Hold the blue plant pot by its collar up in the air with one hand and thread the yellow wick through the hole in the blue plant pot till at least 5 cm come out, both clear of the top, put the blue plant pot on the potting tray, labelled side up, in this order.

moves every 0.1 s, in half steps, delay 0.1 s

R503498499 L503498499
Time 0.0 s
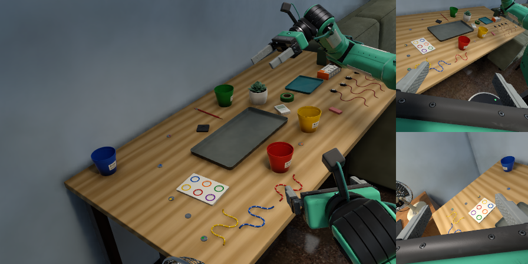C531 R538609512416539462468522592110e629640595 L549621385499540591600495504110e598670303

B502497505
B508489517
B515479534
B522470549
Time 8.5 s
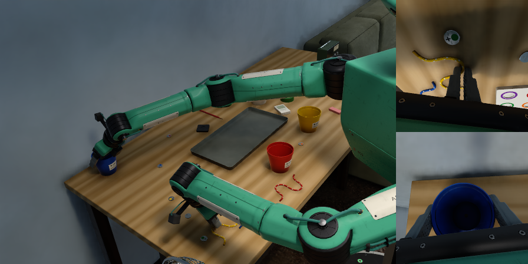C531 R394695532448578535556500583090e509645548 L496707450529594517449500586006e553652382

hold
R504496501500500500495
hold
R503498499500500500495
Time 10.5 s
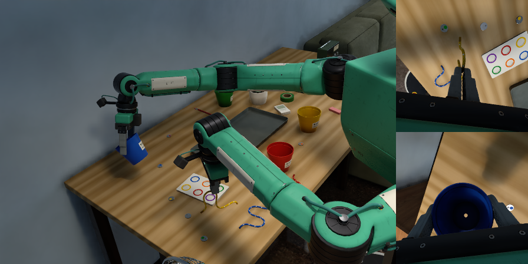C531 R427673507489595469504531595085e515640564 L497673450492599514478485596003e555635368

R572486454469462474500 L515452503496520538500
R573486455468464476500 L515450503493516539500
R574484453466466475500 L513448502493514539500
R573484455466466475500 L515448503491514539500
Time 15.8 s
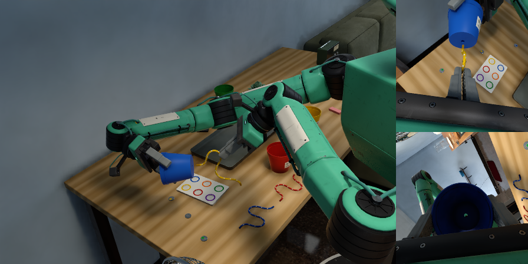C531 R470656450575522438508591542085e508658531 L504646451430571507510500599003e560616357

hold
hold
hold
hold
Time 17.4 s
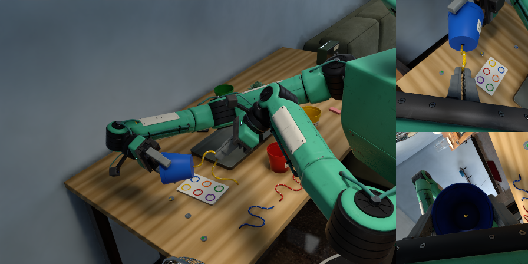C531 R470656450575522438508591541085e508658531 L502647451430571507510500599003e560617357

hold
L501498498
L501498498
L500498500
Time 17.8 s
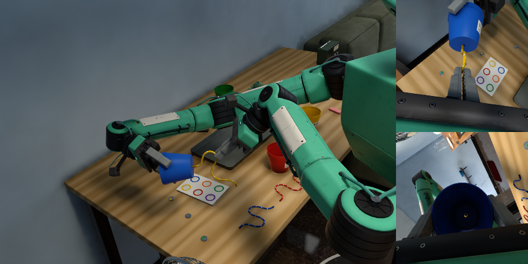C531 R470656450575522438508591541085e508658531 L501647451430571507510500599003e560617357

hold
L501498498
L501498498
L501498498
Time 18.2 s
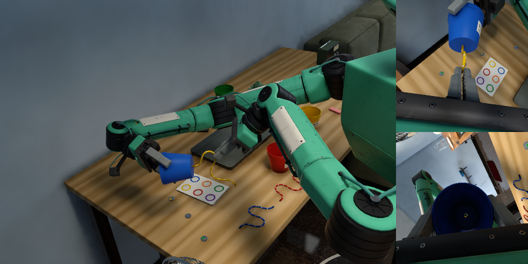C531 R470656450575522438508591541085e508658531 L501647451430571507510500599003e559617357

L498498499
L496498499
L496498499
L496498499
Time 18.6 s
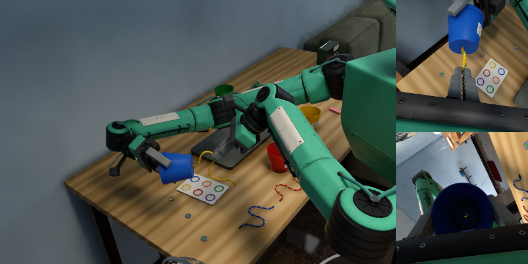C531 R470656450575522438508591541085e508658531 L499647451430571507510500599003e559617358

hold
hold
hold
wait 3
R506506499500500486500 L498498499
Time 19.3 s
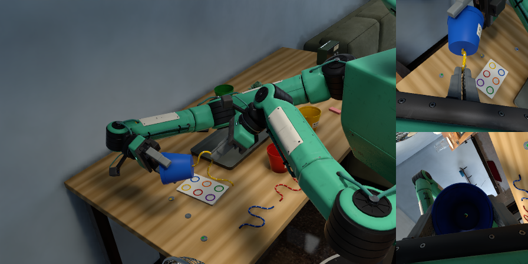C531 R470656450575522438508591541085e508658531 L499647451430571507510500599003e559617358

R506512499499500468500 L496498499
R507516500499500461500 L493502500
R510516499498498463500 L494502498
R513516499498498463500 L496502499
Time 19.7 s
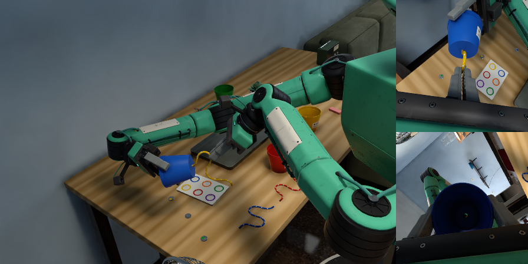C531 R471659450578508438524588541085e509662530 L497647451430571507510500599003e559617358

R514514497498500463500 L498504499
R513512499498502463500 L497506501
R514512500498500463500 L497506501
R516512498498500463500 L496506499
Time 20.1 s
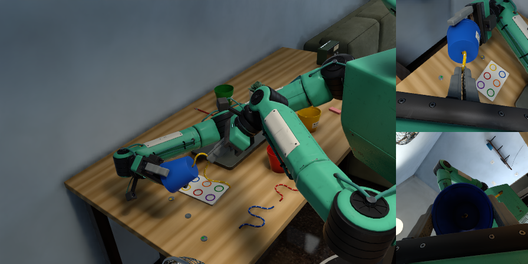C531 R473662450577485438547578540085e512670529 L496648451430571507510500599003e559618359

R516510498499500466500 L497508498
R513506499499500473500 L498510499
R510502499498500484500 L498510499
R503498499501502498500 L498510499
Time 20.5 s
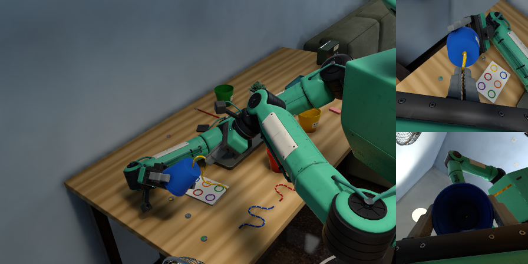C531 R475665450571466438565565539085e516678531 L495651451430571507510500599003e559620359

R498494499501502510500 L500512500
R497492501501500520500 L500512500
R496490499502500526500 L498510499
R493486500503500531500 L496510499
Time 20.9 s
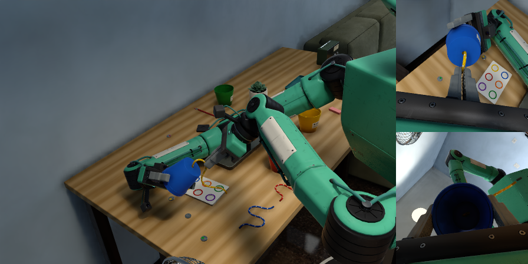C531 R475664450572470438562568539085e516677531 L494653452430571507510500599003e558621359

R493484500503500536500 L496510499
R493482500502500537500 L496508499
R494480498501500539500 L494506498
R494480498502502540500 L493506500
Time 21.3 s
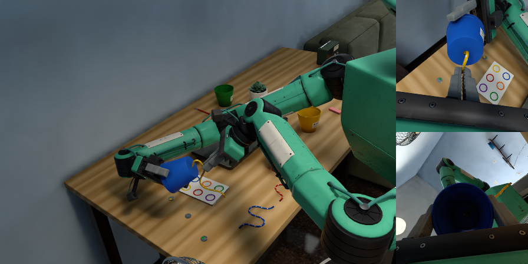C531 R472662450577489437544580540085e512669530 L492656452430571507510500599003e558623359

R496480499503502538500 L496504499
R497480501502500537500 L496502499
R499482497501500534500 L496500499
R502486497502500526500 L496498499499500490500
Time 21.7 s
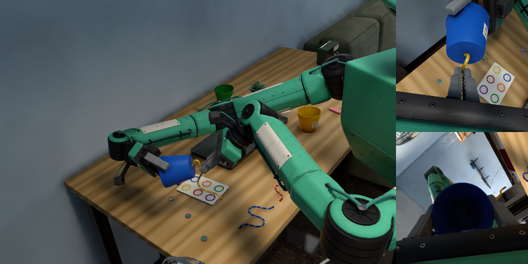C531 R470658450577512437520589541085e509661531 L490657452430571507510500599003e558624360

R503490499501500513500 L496496499498500477500
R503494502499504504500 L496492499498500467500
R502496504499506502500 L496492499496500466500
R502498504499506502500 L494490501496500471500
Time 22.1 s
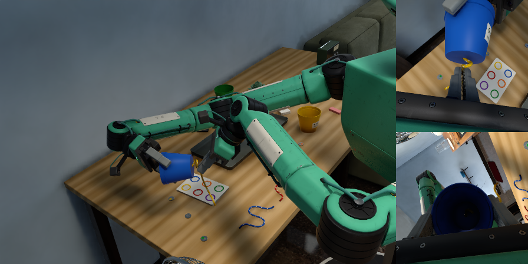C531 R470656450574522437509591541085e508658533 L489657452441581507510499599003e556622363

R504498501500506500500 L496492499497500479500
L498494499499500490500
hold
L503498499500500500500
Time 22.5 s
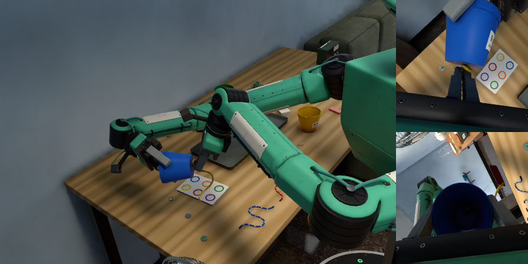C531 R470656451571522434510591541085e509659536 L487656452455589505510500599003e555620368

hold
hold
hold
hold
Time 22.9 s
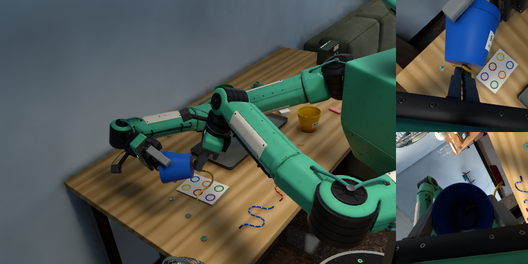C531 R470656451572522434510591541085e509659535 L487656452455589505510500599003e555620368

hold
hold
hold
hold
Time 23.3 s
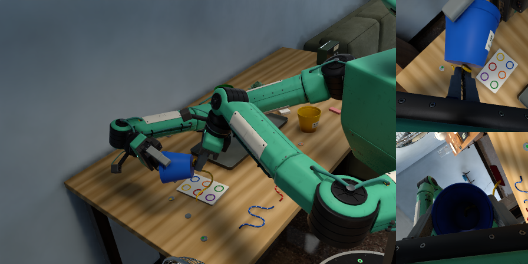C531 R470656451572522434510591541085e509659535 L487656452455589505510500599003e555620368

hold
hold
hold
hold
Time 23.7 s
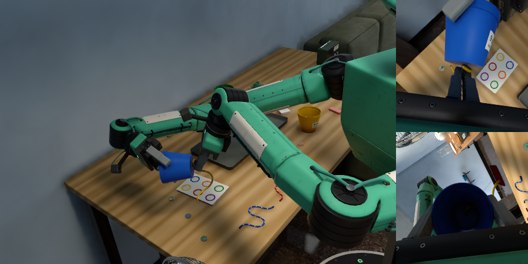C531 R470656451572522434510591541085e509659535 L487656452455589505510500599003e555620368

hold
hold
hold
hold
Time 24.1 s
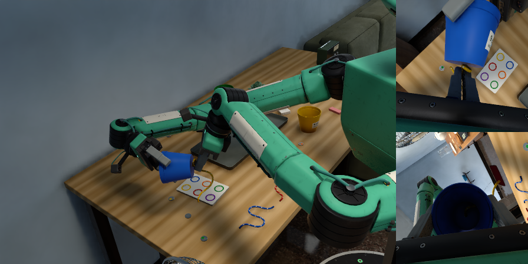C531 R470656451572522434510591541085e509659535 L487656452455589505510500599003e555620368

hold
hold
hold
hold
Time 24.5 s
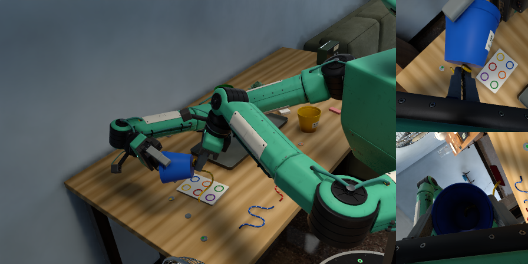C531 R470656451572522434510591541085e509659535 L487656452455589505510500599003e555620368

hold
hold
hold
hold
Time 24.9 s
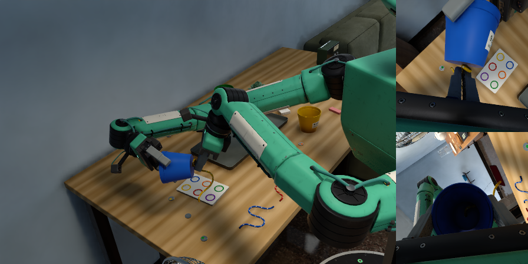C531 R470656451572522434510591541085e509659535 L487656452455589505510500599003e555620368

hold
hold
hold
hold
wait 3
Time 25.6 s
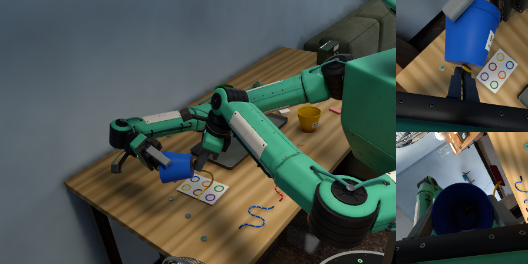C531 R470656451572522434510591541085e509659535 L487656452455589505510500599003e555620368

hold
hold
hold
hold
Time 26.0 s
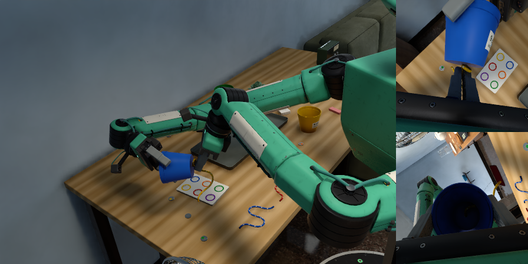C531 R470656451572522434510591541085e509659535 L487656452455589505510500599003e555620368

R504498498499500494500 L507498497501500506500
R504500498497500486500 L511498498502500511500
R506502499497500479500 L514496497501500517500
R507504500498500474500 L516494498501500520500
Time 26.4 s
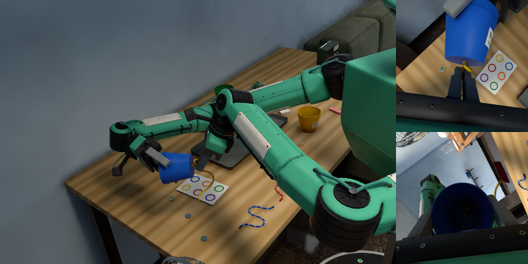C531 R470656451573516434516590540085e509660535 L488656452450587505510500599003e555620367

R508506498497500469500 L516492498503500524500
R508508498496500466500 L516494498504500527500
R511508498497500464500 L514492497503500528500
R513506499497500464500 L513490499503500528500
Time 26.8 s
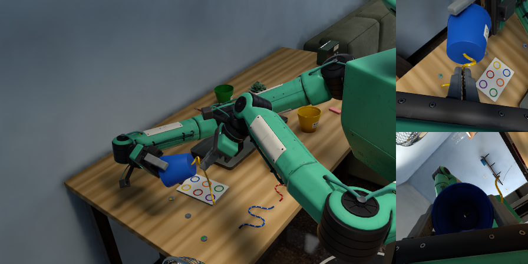C531 R471658451574497433537585538085e511665533 L491655452435576507510500599003e557621362

R513506499496500466500 L513488499504500527500
R513506499496500466500 L511488498502500526500e508504481
R513504499497500469500 L509488497502500526500e506502487
R513504499497500472500 L508488498502500523500
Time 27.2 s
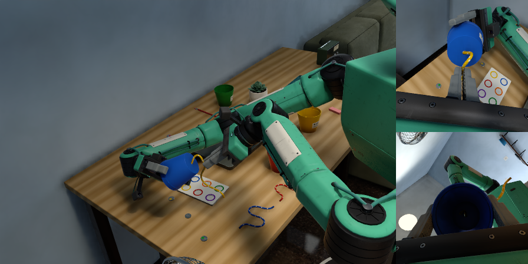C531 R473660450571477433558573536085e514673534 L493652452422561508510500599003e559622358

R511502498497500476500 L508490498502500518500
R508502498497500479500 L508492498502500516500
R508502498498500484500 L510492499501500513500
R508502498499500487500 L510492499502500511500
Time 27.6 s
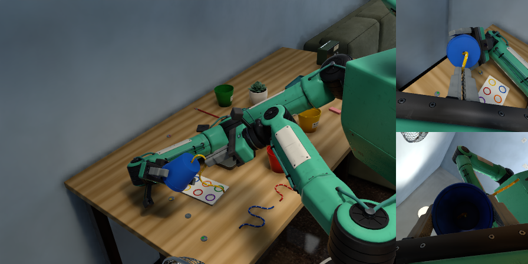C531 R475661450566464434570563535085e518679535 L494651451414550509510500599003e560623356

R507500500 L508494498500500507500
R506500499
hold
hold
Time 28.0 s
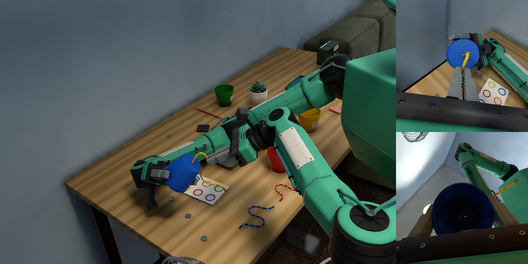C531 R476662450564460434572560534085e519681536 L495650451412547509510500599003e560624355

hold
hold
hold
hold
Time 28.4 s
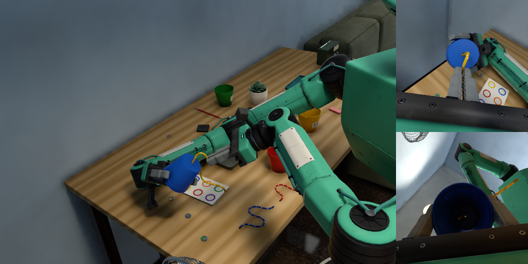C531 R476662450564461434572560534085e519681536 L495650451412547509510500599003e560624356

hold
hold
hold
L506500499
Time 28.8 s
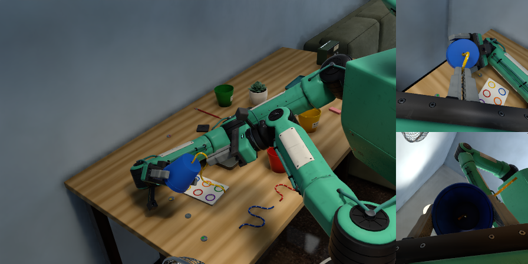C531 R476662450564461434572560534085e519681536 L495650451412547509510500599003e560624356

R503496499501500503500 L507504497501500498500
R501496498501500506500 L509508497501500496500
R500496500500500507500 L509508497499500494500
R500494500502500508500 L505508496499500494500
